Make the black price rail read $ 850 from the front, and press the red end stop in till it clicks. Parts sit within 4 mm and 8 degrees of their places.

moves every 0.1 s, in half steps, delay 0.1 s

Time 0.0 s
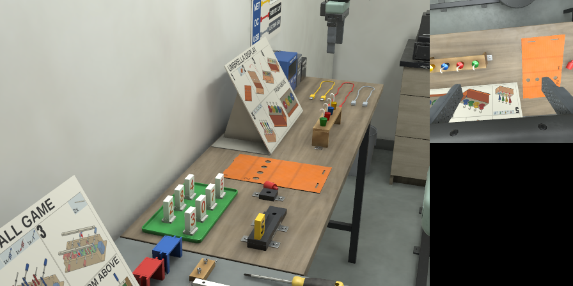C522 R584599671500600500465500406110e646527606

hold
B500504500
B500514500
B500527500
B500540500
B500551500
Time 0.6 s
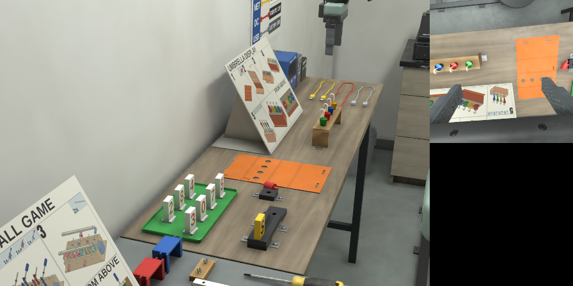C522 R582599664500600500465500406110e644527601

B500558500
B500561501
B500560501
B500557500
B500550500
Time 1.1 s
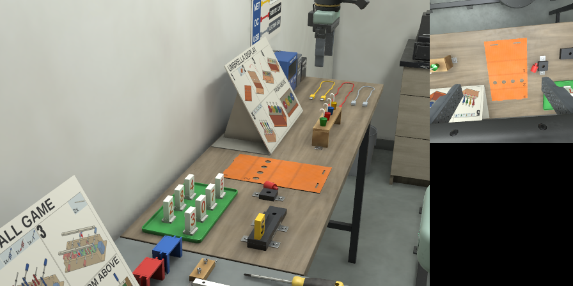C522 R570599633500600500465500406110e633527571

B500541500
B500529500
B500516500
hold
hold
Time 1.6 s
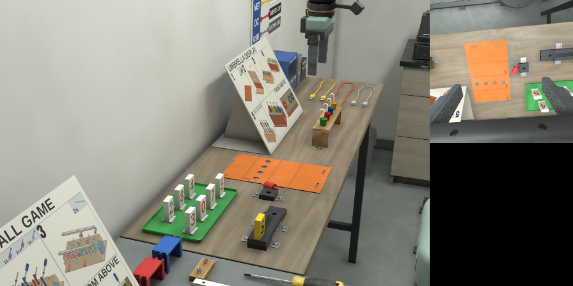C522 R564599617500600500465500406110e626527553

hold
hold
hold
hold
R492502477500498500500
R484504450
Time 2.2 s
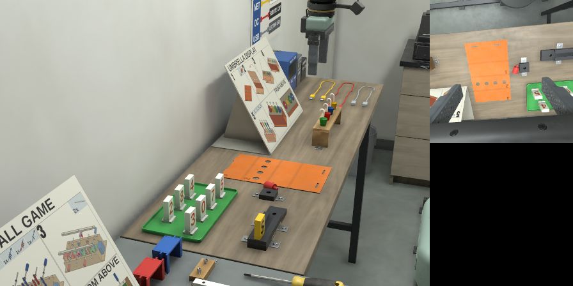C522 R564599618500600500465500406110e626527553

R476506426500496500500
R470510411500494500500
R468510401500494500500
R468508401500494500500
R469508405
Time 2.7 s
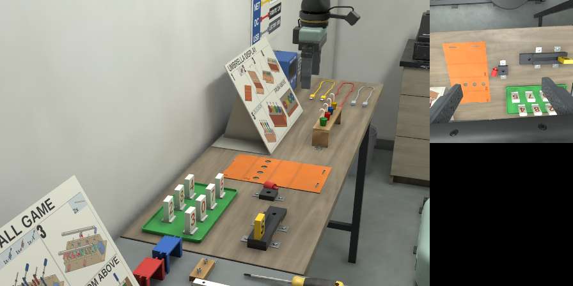C522 R557601595500600500470500405110e633526550

R472510412498496500500
R478508433498494500500
R485504456
R492502477
R498500492500500500500
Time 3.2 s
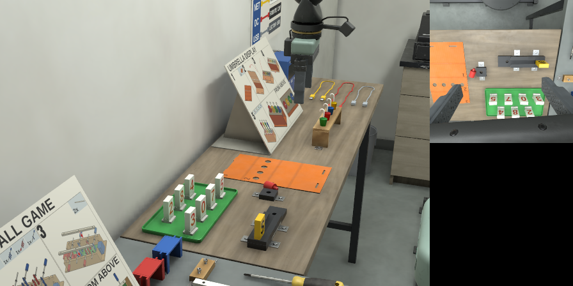C522 R551603576500600500473500404110e634526548

hold
hold
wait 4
R480516503500512500460
R458534506500526500460
R436550509500540500460
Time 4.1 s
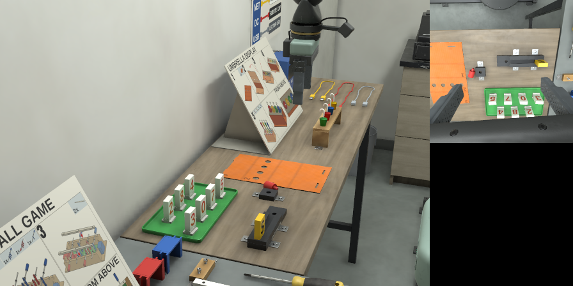C522 R549604576500600500470500405093e632526548

R427558512500548500464
R420564511500552500500
R418566512500552502500
R418566512500552502500
R417566514500554502500e401544491
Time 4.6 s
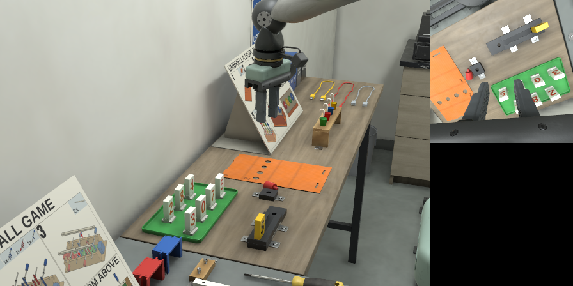C522 R529620579500600500432500427034e608532547

R417566514500554500500e403552491
R418566512500552502500
R416566512500554502500
R416564512500554502500
R416566512500552502500
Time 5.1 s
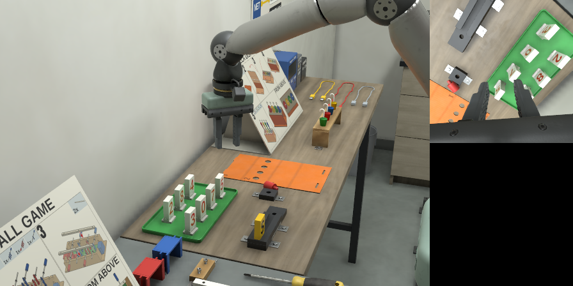C522 R507638583501600500405501470034e582547546

R418566512500552502500
R420562511500552502500
R429556511500548502500
R445544509500536502500
R462530505500524502500
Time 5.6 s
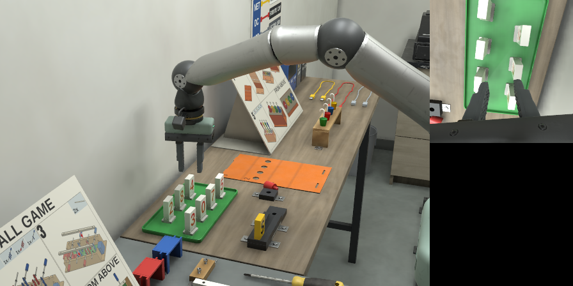C522 R485655587501600500402501518034e562569548

R480514503500512502500
hold
hold
hold
R498518499500502500500
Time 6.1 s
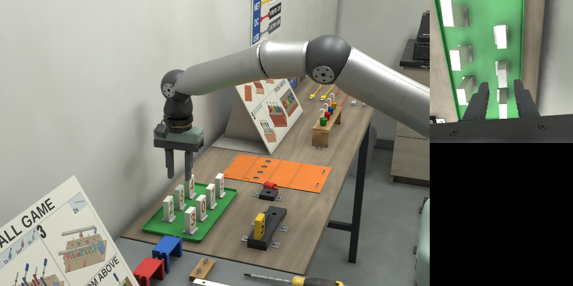C522 R480660587500600500404500529034e558575549

R496540499
R496554499500502500500
R498556500
R500548500
R500534500
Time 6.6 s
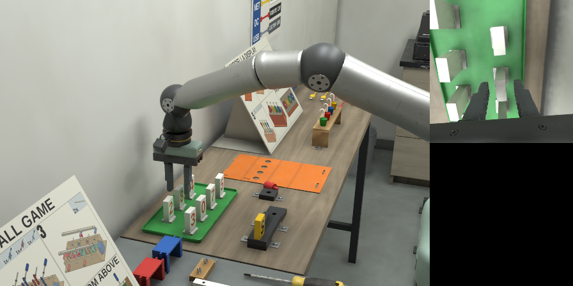C522 R479670587500600500405500530034e555580549

R500518500
hold
hold
hold
hold
R500500500500500500466
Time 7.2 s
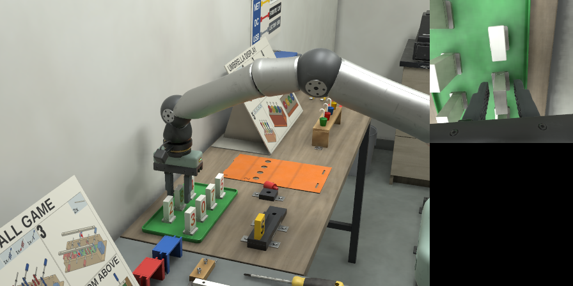C522 R479675587500600500405500530034e554582550

hold
hold
hold
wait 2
R500496500
R500476500
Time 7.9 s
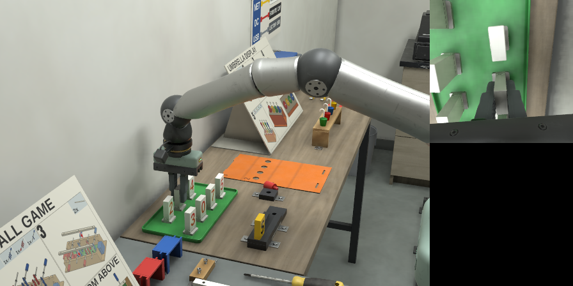C522 R479675587500600500405500530013e554582550

R502452500
R512428499
R526420498
R556444493500502498500
R584476488e550426467
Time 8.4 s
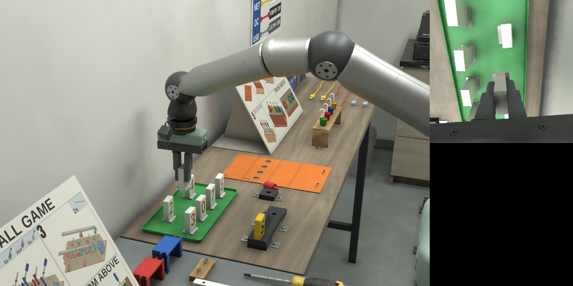C522 R484659587499600500405499530013e559573548

R600492486500502500500e556426466
R604498487
R602506488500502498500
R600512488500504498500
R598520487
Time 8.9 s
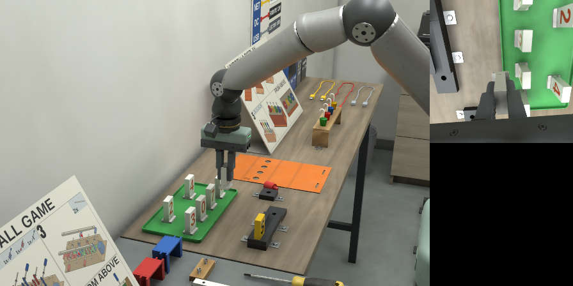C522 R511658583500600500405500532013e574554541

R596528487
R590532488500502498500
R582530490
R564524493
R542516494
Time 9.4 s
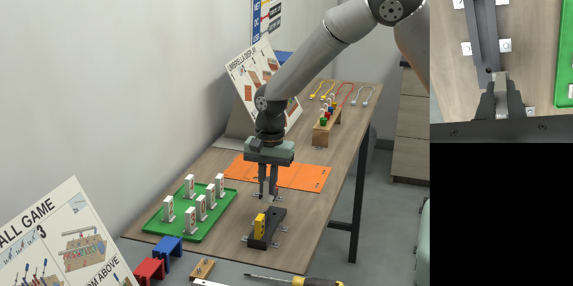C522 R535666580500600500406500534013e585544541

R520508497500502500500
hold
hold
R500500500
R500502500
R500514500
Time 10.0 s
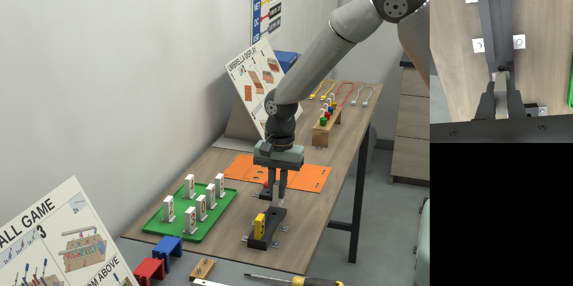C522 R539668579500600500406500535013e587543541

R498524499
R496524493
R494514485
R492506475
R488502468
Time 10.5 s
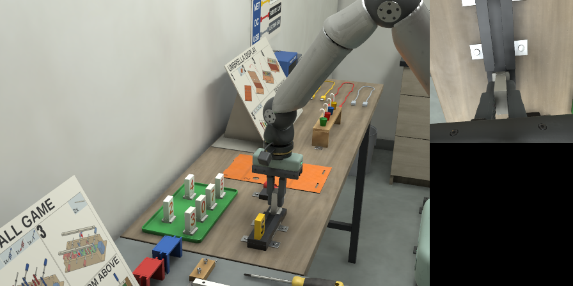C522 R538672577500600500406500535013e584545541

R484500459
R481500449
R480500445
R480500445
R481500449
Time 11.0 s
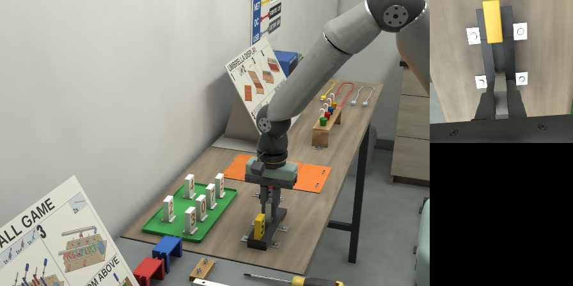C522 R533672564500600500406500535013e584545534

R482500451
R487500462
R492500475
R495500489
hold
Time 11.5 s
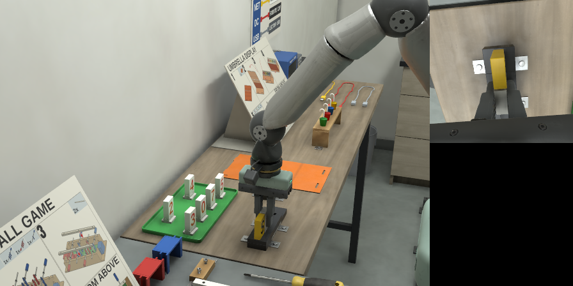C522 R530672554500600500406500535013e584546528

hold
R500500498500500500521
hold
R500500500
hold
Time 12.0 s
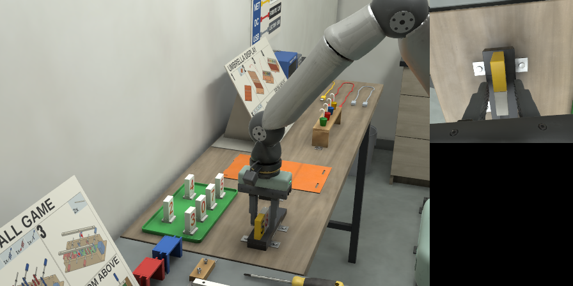C522 R529672554500600500406500535034e584547528

R500496500
R500474500
R499452504
R491440521500498500500
R479444542
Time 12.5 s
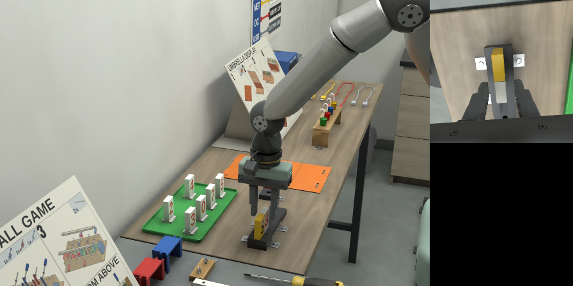C522 R529665555500600500406500535034e588544528

R467466566500498500500
R457488585500496500500
R451500594
R451502596500496500500e447536537
R451500594500496500500
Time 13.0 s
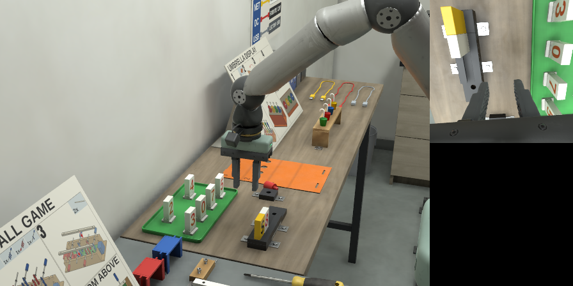C522 R519659576500600500405500532034e583546536

R452500592500496500500
R456500591500496500500
R458502582500496502500
R466502562
R477500543
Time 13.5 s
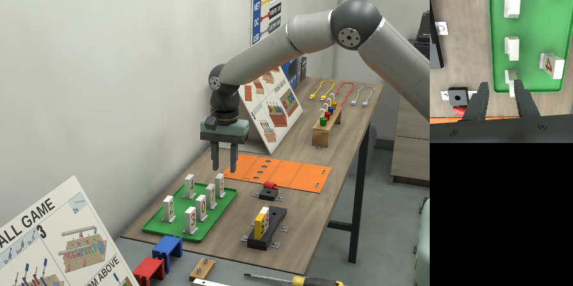C522 R507659600500600500404500528034e570558549

R489500521
R498500507
hold
hold
R498520500500502500500
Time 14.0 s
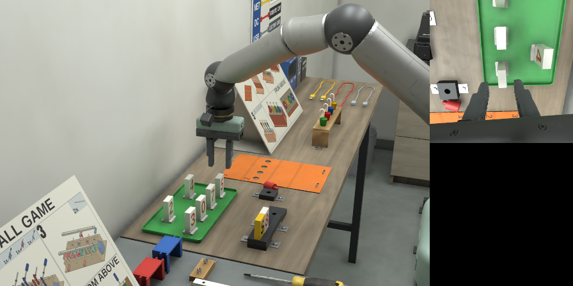C522 R505659604500600500404500528034e568561553

R498542500500504500500
R498556500
R500558500
R500550500
R500536500
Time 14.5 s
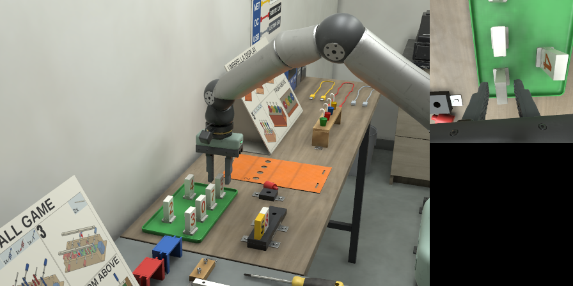C522 R504672604500600500405500530034e564566554

R500518500
R500506500
hold
hold
R500500500500500500466
hold
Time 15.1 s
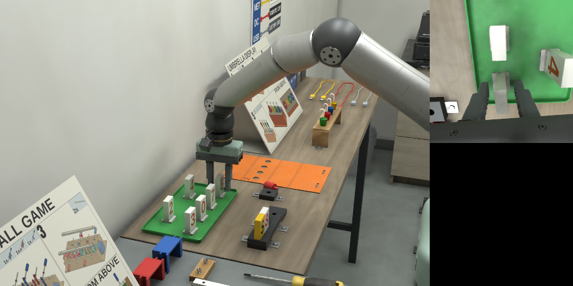C522 R504675604500600500405500530034e563568555

hold
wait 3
R500498500
R503480497
R511462493
R532464478500502500500
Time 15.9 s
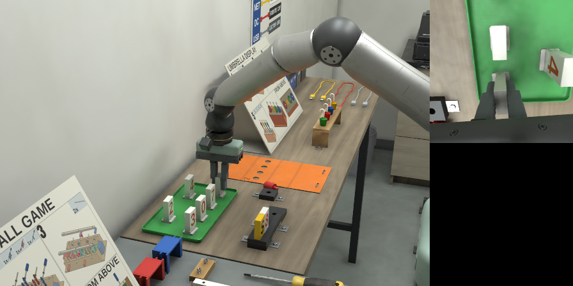C522 R504673603500600500405500530013e564567554

R555476462
R568486450500504500500
R574494447
R576500447500502498500
R576500447500502498500
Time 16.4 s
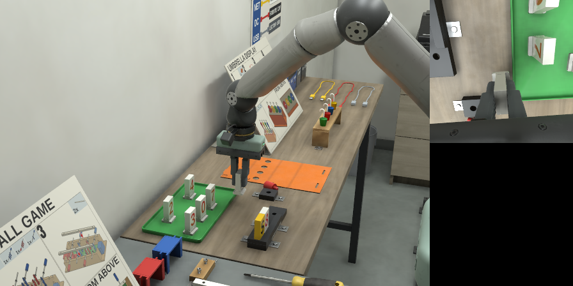C522 R519667593499600500405499532013e574553547

R570500450500504498500
R564500458
R548500468
R532500478
R516500488
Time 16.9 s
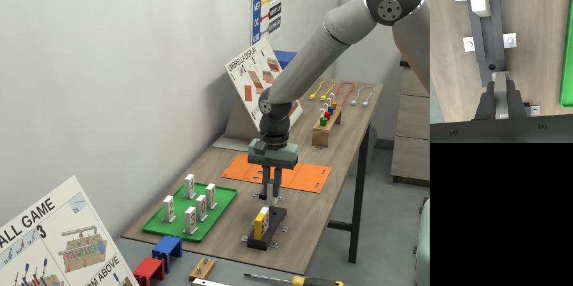C522 R537667581500600500406500534013e586544541

hold
hold
hold
hold
R500514500
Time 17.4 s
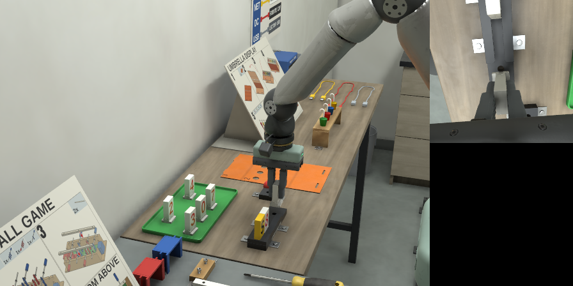C522 R539667579500600500406500534013e587543541

R500526498
R497526495
R495516489
R493508479
R491502471e498504476
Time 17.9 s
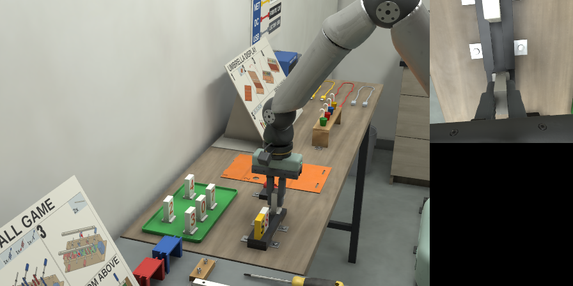C522 R538672577500600500406500534013e584545541

R487502462e497504470
R482502453e499504471
R481502449e502502473
R484502452
R487502464
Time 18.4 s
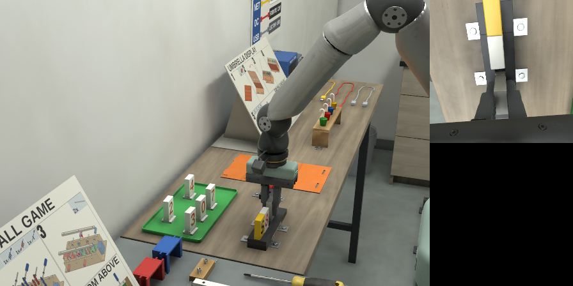C522 R534672566500600500406500534013e584546534

R490502478
R495502487
hold
hold
R500500500
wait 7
R500500500500500500521
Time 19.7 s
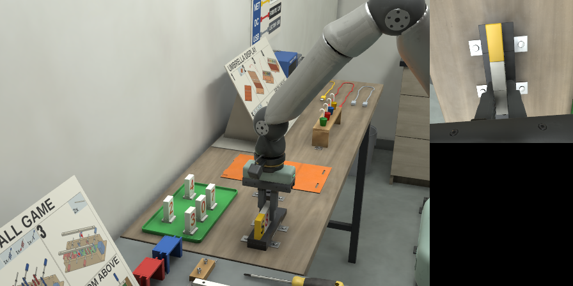C522 R532672561500600500406500534013e584546531

hold
hold
hold
R500494500
R500476500
R496454501
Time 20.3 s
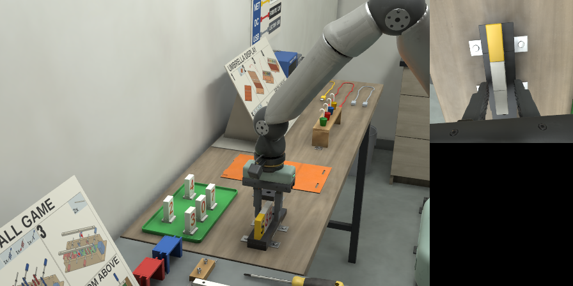C522 R532672561500600500406500534034e584546531

R483440506500502500500
R462442513
R435466520500502500500
R412490528
R402500530500504500500
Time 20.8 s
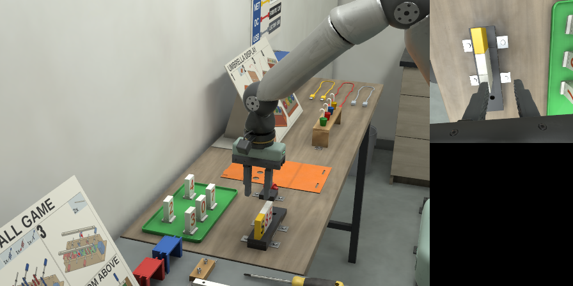C522 R524659564500600500407500536034e587544531

R404502529500504500500
R412502528500504500500
R419502524
R439500519500502502500
R460500514
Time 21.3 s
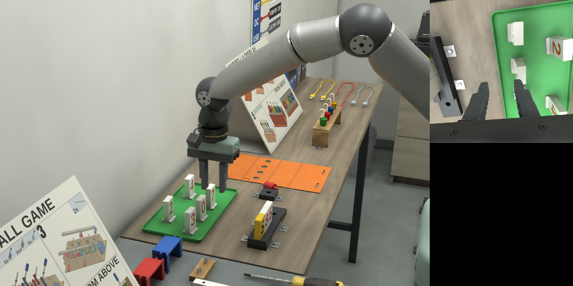C522 R499659572501600500408501538034e570559535

R481500507
hold
hold
hold
R498520499
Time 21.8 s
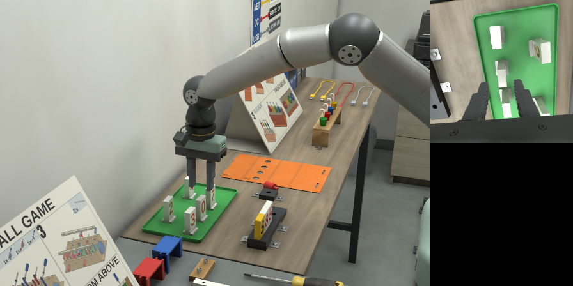C522 R494659574500600500408500539034e567562537

R498542499500502500500
R498556500
R498556500
R500548500
R500536500
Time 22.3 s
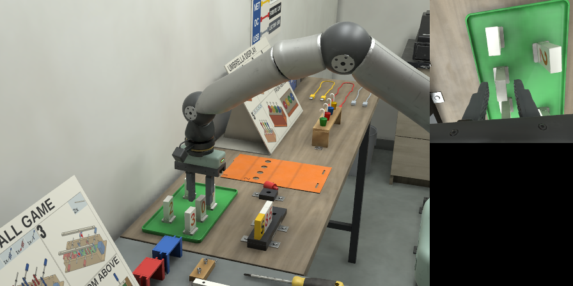C522 R493670574500600500408500540034e563567537

R502520500
hold
hold
hold
R500500500500500500466
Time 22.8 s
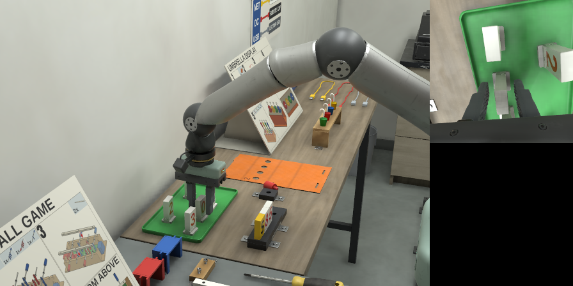C522 R493675574500600500408500540034e562569537

hold
hold
hold
hold
hold
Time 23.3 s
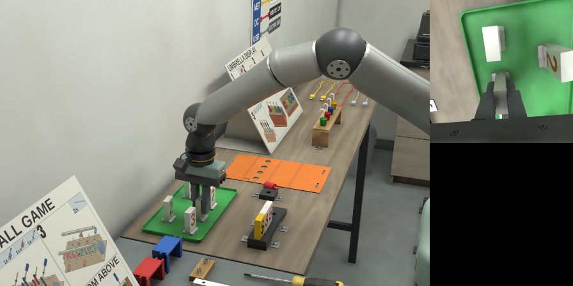C522 R493675574500600500408500540013e562569537

R500496500
R502476500
R511458502
R540456505
R568466510500498500500e543446492
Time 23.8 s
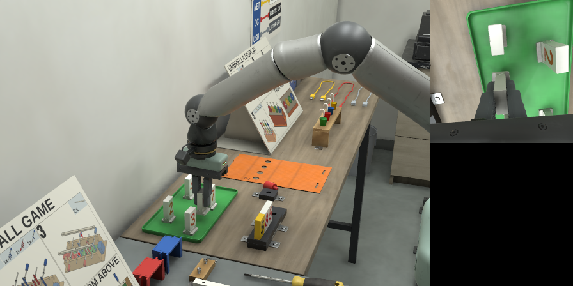C522 R495669574500600500408500540013e564566537

R589482511500496500500
R595496512500496498500
R600504515500496498500
R600506513
R594506512500496500500
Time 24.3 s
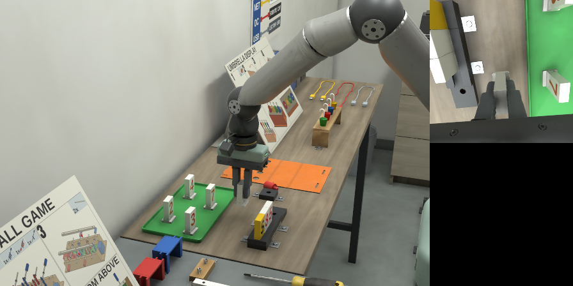C522 R521666577500600500407500537013e577551537

R583504511
R564504509501498498500
R545504506
R523502503
hold
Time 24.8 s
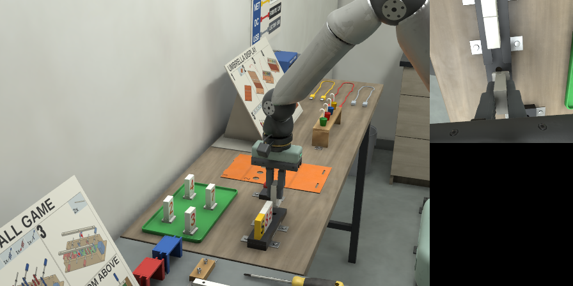C522 R538668579500600500406500535013e586543539

hold
hold
R498514499
R498526499
R497524495
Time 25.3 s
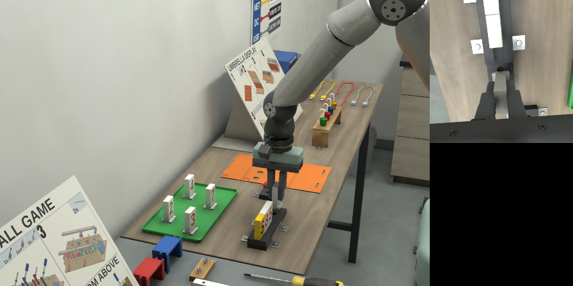C522 R538670579500600500406500535013e586544540

R497516488
R494510483
R490504478
R489502470
R487502462
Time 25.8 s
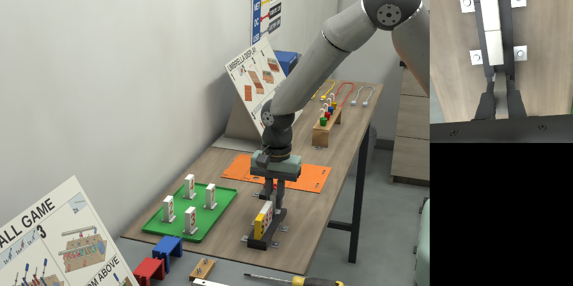C522 R537673575500600500406500535013e584546538

R488502468
R491502480
R495502489
hold
hold
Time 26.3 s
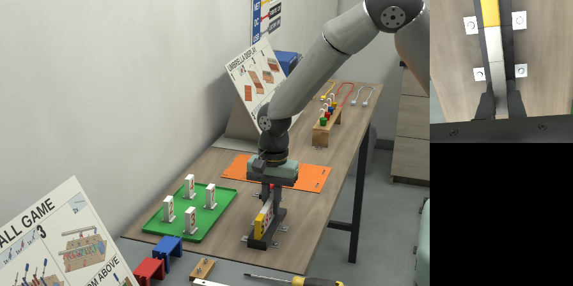C522 R535673569500600500406500535013e584546535

R500500500
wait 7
R500500500500500500529
hold
hold
hold
R500494500
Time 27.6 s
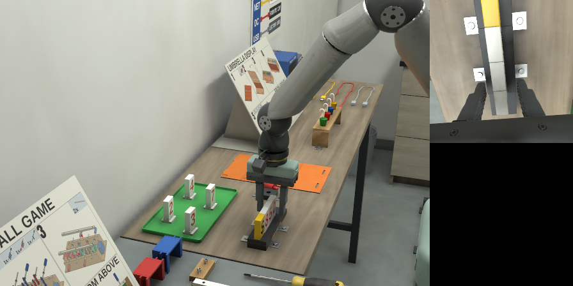C522 R535673569500600500406500535042e584546535

R500472500
R499450504
R500440527500506500500
R503446555500514500500
R505476581500520500500
